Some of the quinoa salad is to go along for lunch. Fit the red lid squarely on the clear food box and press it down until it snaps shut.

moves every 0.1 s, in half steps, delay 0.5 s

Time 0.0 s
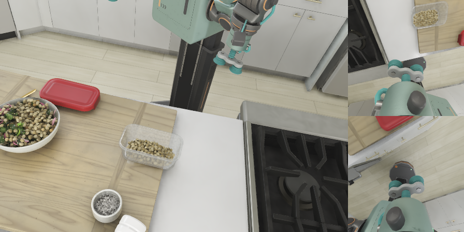C546 R461612477500600498406500533040e453547551 L550605398494600497418496557040e537547467

hold
R500500500 L492502502500498500500
L480504505500496500500e501492516
L460506508500494498500e503488526
L441508513500492498500e495490530
L421514518500492500500e481500527
L405518520500492500500
L397522521500492498500
L399522519502492500500
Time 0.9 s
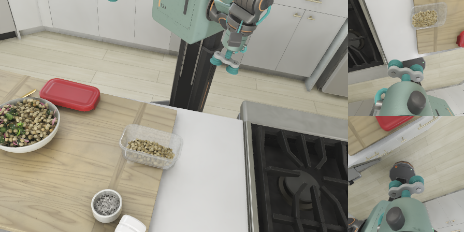C546 R461612477500600498406500533040e453547551 L547606399494600498417496555040e537546468

L401524520502492500500
L401526520500490500500
L399528521500490500500
L401530520502492500500
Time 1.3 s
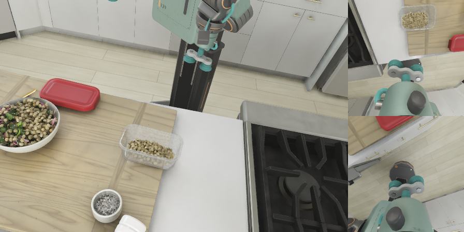C546 R461612477500600498406500533040e453547551 L529610403495600497414497550040e534546474

L401532518502492500500e482516493
L401532518500492500500e486514491
L403534520500490500500
L403536520500490500500
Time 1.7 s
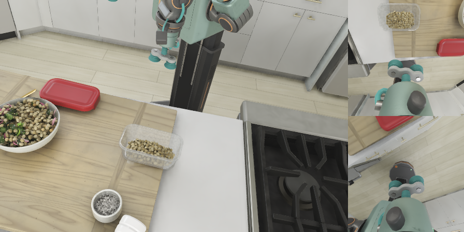C546 R461612477500600498406500533040e453547551 L509614406497600498411498545040e526549477

L403540518500492502500
L405540518502492502500
L407544518502490500500
L409548516500490500500
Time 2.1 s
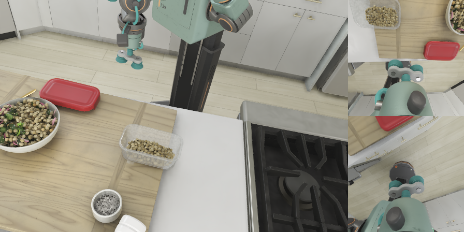C546 R460612477500600498406500533040e453547551 L487621411498600498408499539040e522553475

L417550514500492500500
L431546513500492500500
L446540510500492500500
L460532508500492500500
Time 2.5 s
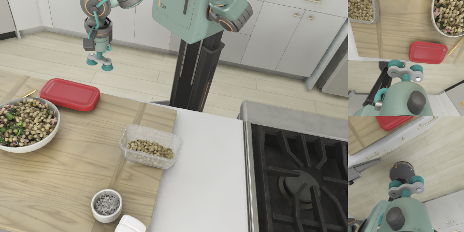C546 R460612477500600497406500533040e453547551 L463631416499600499405499532040e515561470

L472524503500492500500
L482518503502494500500
L490512502502496500500
L494506500
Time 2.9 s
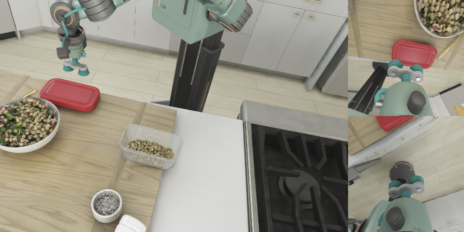C546 R460612477500600498406500533040e453547551 L446641419500600499403500525040e508573463

hold
hold
hold
L500506502
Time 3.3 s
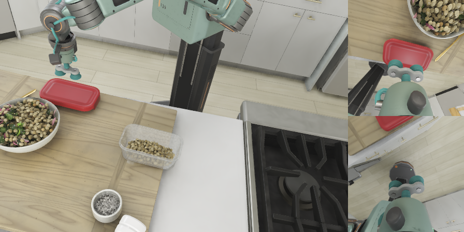C546 R460612477500600498406500533040e453547551 L441647420500600500402500520040e505580460

L498514506
L496524508
L496534510
L498544508
L498550506498498500500
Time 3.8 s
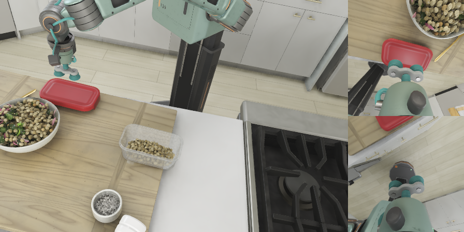C546 R461612477500600498406500533040e453547551 L440647420500600500402500520040e505581460

L498554506
L498550504
L500544502
L500536500
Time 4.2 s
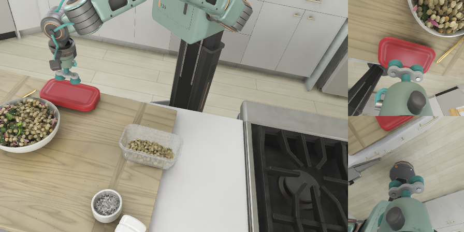C546 R460612477500600498406501533040e453547551 L439653422500600500402500520040e503582461

L500524500
L500518502
L500512502
L500510502
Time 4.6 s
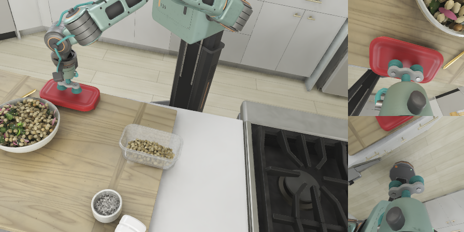C546 R460612477500600498406501533040e453547551 L439663423500600500402500519040e500587463

hold
L500504500
L500504500500500500460
hold
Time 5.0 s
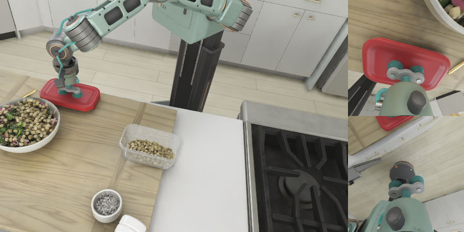C546 R461612477500600498406500533040e453547551 L439670423500600500402500519040e499590464

hold
hold
hold
hold
L500502500
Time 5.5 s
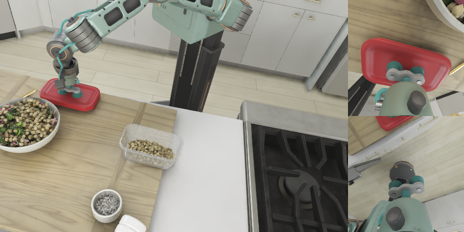C546 R461612477500600497406500533040e453547551 L439670423500600499402500519040e498590464

L500496500
L500488500
L500472500
L500456500
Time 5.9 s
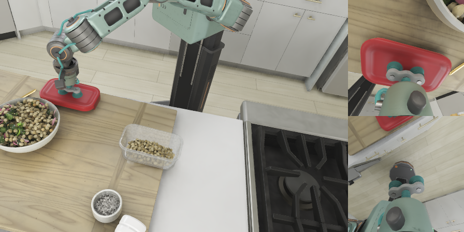C546 R461612477500600497406501533040e453547551 L439670423500600499402500519000e498590464

L502444500
L504438498502500500500
L506444494
L508456492
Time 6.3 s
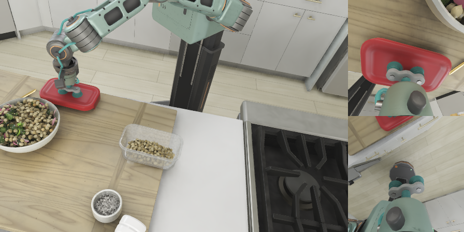C546 R460612477500600498406501533040e453547551 L439669423500600499402500519000e499590464

L508472494
L506482496
L504492498
hold
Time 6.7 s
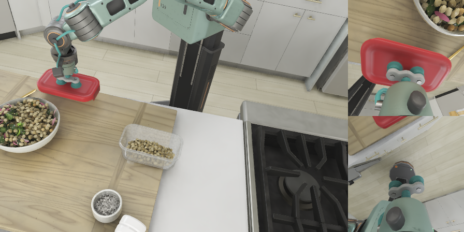C546 R461612477500600497406501533040e453547551 L439658423500600500402500519000e501584463

hold
L510496494
L523492485
L541486476
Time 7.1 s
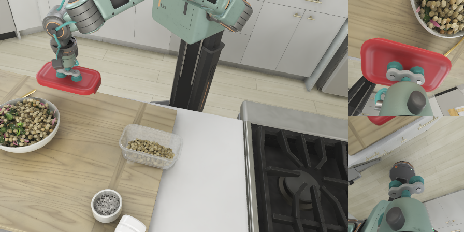C546 R461612477500600498406500533040e453547551 L441651421500600500402500519000e504581462

L557484465
L570484455
L582484446
L586486444
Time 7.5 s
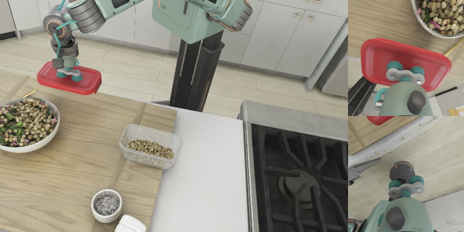C546 R460612477500600498406501533040e453547551 L442650421500600500402500519000e504580462

L586490444
L588492444498502500500
L588494444
L588496444
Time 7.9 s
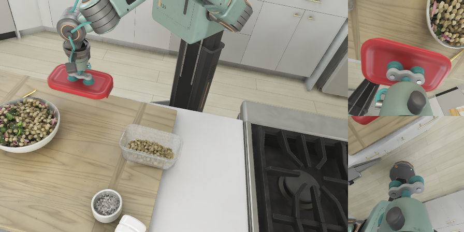C546 R460612477500600497406501533040e453547551 L454647413500600500402500519000e508574462

L588498444500500498500
L586498444
L586500444
L578504450e533498467
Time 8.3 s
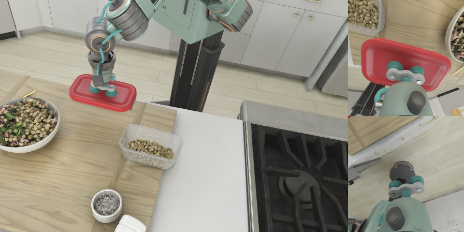C546 R461612477500600498406501533040e453547551 L472645401499600500402499519000e513569460

L566508457
L553510468
L539512476
L521514485
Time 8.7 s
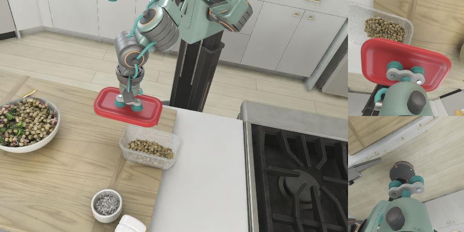C546 R460612477500600497406501533040e453547551 L489644390500600500402500520000e519568453

L508512494
L502508498
L500504500
hold
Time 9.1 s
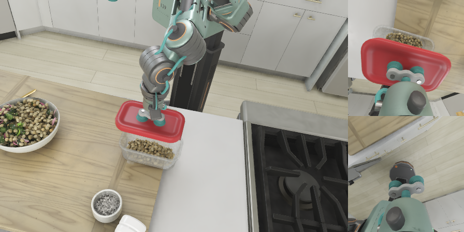C546 R461612477500600497406500533040e453547551 L507645379500600500402500520000e525568447

hold
hold
L498502496502502498500
L496504494504502496500
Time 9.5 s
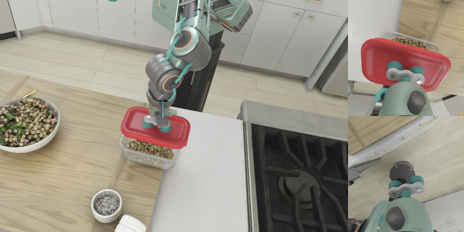C546 R460612477500600498406501533040e453547551 L509648377500600500402500520000e526570445

L491510488508500492500
L487514483512500489500
L487516479514500489500
L491516480512500491500
L497516486506500496500
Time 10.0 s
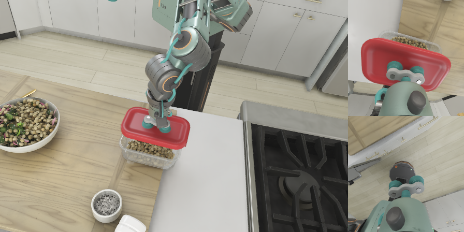C546 R460612477500600498406501533040e453547551 L509648377500600500402500520000e526570445

L502516494
L504510498
L506504500500500502500
L508506498502500508500
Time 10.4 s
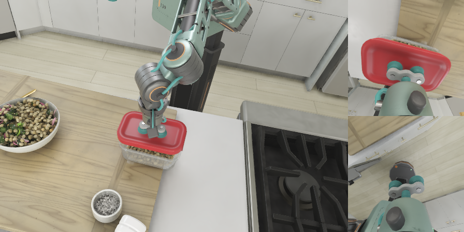C546 R460612477500600497406501533040e453547551 L507650374508599508402506521000e530577436

L506510498503498514500
L502510500503498512500
L502508502
L500506506
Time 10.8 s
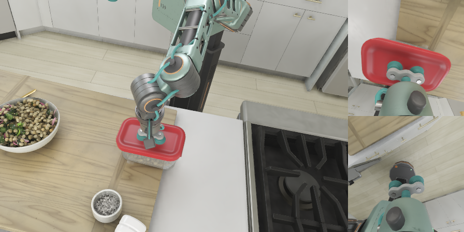C546 R461612477500600498406500533040e453547551 L507654372510599511403508521000e532581432

L500506508
L500508506492502500500
L502512504484502501500
L500510504482500501500
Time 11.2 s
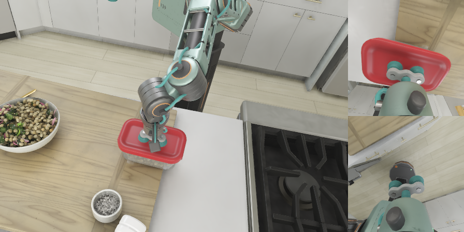C546 R461612477500600498406500533040e453547551 L508655372503599513402500520000e534580431

L502510502484500501500
L502514500
L502516498496500496500
hold
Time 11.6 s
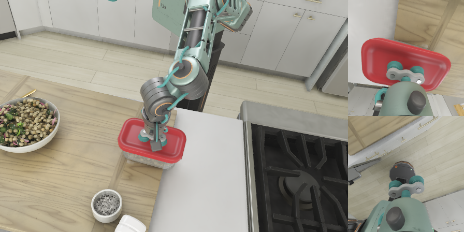C546 R461612477500600498406500533040e453547551 L508657373501599511402499521000e532579433

hold
hold
hold
hold
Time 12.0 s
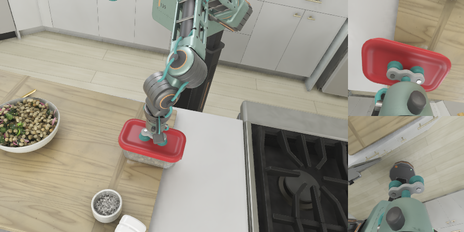C546 R461612478500600497406501533040e453547551 L508658374499600500402499521000e525577440

L500508498
L500514498500500500530
L500522498
L500530498
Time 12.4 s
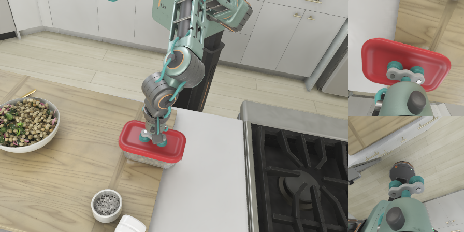C546 R461612478500600497406501533040e453547551 L508658374500600499402500521000e524577440

L500536498
L500538498
L500544498504500500500
L500548498
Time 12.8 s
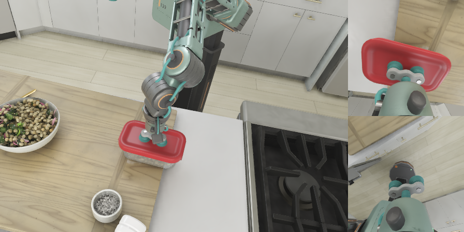C546 R461612478500600497406501533040e453547551 L508658374500600499402501521000e523578440

hold
hold
hold
L498542498
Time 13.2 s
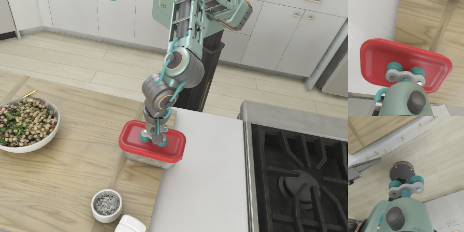C546 R461612479500600497406501533040e453547551 L508659374500600498402500521040e523578440

L498534498
L500526498
L500516498
L500508498
L498502498
L498500498500500500460
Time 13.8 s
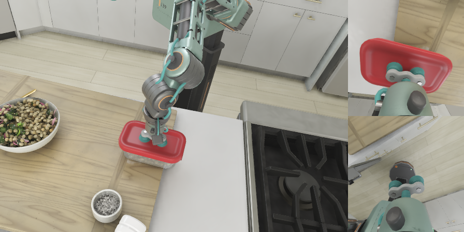C546 R461612479500600497406501533040e453547551 L508660374500600499402500521040e523579440

L500500498
hold
L500504500
hold
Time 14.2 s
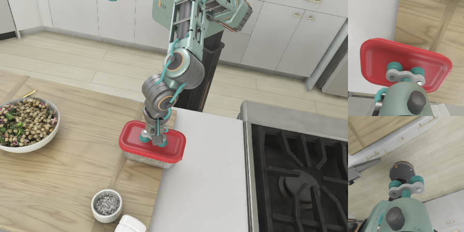C546 R461612478500600497406501533040e453547551 L508659374500600500402500521040e523578440

hold
hold
L500502500
hold
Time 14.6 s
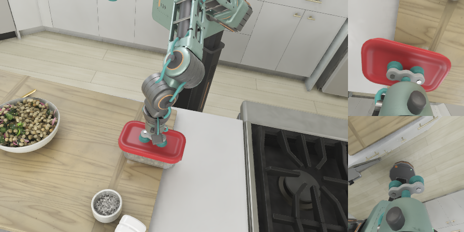C546 R460612477500600497406501533040e453547551 L508659373500600499402500521000e523578440

L500496500
L500492500
L500492498
L500494500
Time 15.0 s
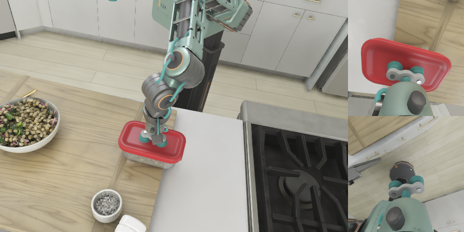C546 R461612477500600497406501533040e453547551 L508659373500600499402500521000e523578440

L500496500
hold
L500498500
hold
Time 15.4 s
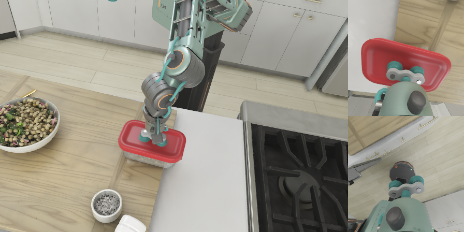C546 R460612477500600498406501533040e453547551 L508658373500600500402500521000e524577441

hold
L500502500
L500504500
L500506500
L500508498
L500506500
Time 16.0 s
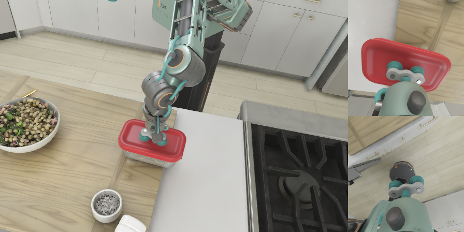C546 R460612477500600498406501533040e453547551 L508657373500600500402500521000e524577441

L500504500500500500530
hold
hold
hold
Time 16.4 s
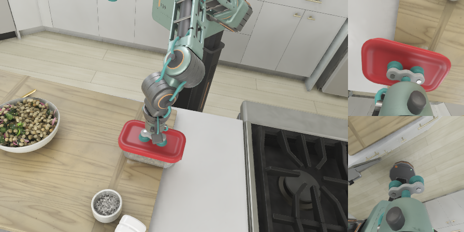C546 R460612477500600498406501533040e453547551 L508658373500600500402500521000e524577440

hold
hold
hold
Le510492498
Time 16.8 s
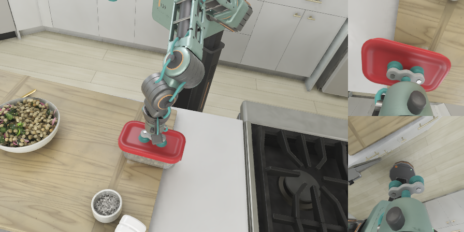C546 R461612477500600497406501533040e453547551 L508658373500600499402500521040e523578440

Le518482497
Le522480497
Le522482497
L500498500
L500490500
L502476502494500504500
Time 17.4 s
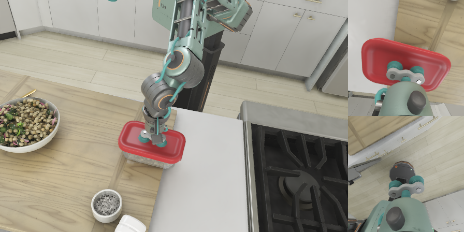C546 R460612477500600497406501533040e453547551 L508659373500600500402500521040e524577440

L502458504484500509500
L505438514477500513500
L509424524469500515500
L518418537465500518500
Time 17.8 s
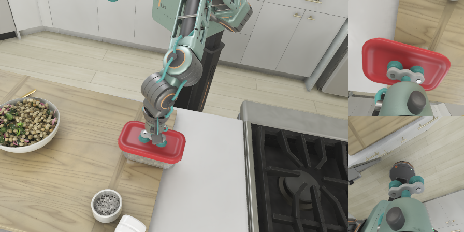C546 R461612477500600498406501533040e453547551 L508658373500600500402500521040e528573440

L524422547467500518500
L526440549471500515500
L524458543475500513500e510458580
L517476531480500509500e513470555
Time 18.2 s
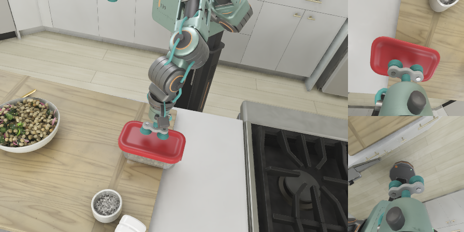C546 R461612477500600498406500533040e453547551 L509650374494599490402496521040e528565448

L511488520488500507500
L504494510494498502500
L500498502498500500500
hold
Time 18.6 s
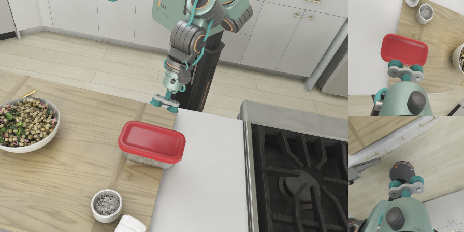C546 R461612477500600498406501533040e453547551 L514633385480591463403488523040e526552470

hold
hold
hold
hold
